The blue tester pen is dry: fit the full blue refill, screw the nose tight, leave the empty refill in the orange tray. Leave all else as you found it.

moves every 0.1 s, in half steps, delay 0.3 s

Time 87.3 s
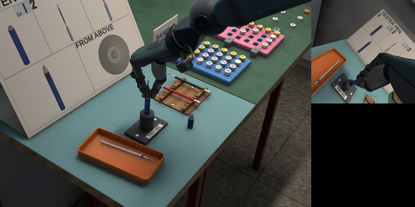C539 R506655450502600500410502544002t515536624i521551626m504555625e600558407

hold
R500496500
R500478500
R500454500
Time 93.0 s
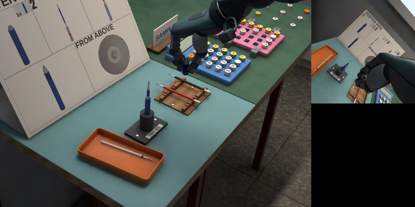C539 R523638454500600500415500553005t515535624i521556626m504554625e620555397

R469528491
R491526496
hold
R498504499
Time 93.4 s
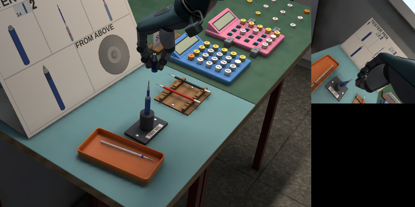C539 R507638451501600500411501546005t515535624i521556626m504554625e608556403

hold
R500500500
hold
hold
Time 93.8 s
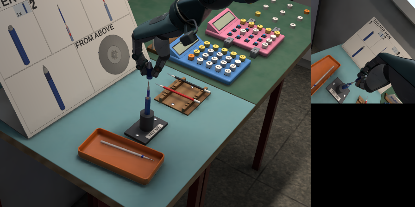C539 R506641451500600500411500546005t515535624i521556626m504554625e607556404

R500514500t502511497i499492497m500498499
R500528500500498500500t502515495i499489496m500496498
R500538500
R500540500
R500536500m501497499
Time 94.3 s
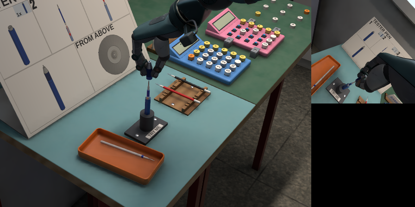C539 R506642451500600500411500546005t515535624i521556626m504554625e606556404

R500528500i499488496
R501522498500500500500
R500516500
R500508500t502511497i500490496
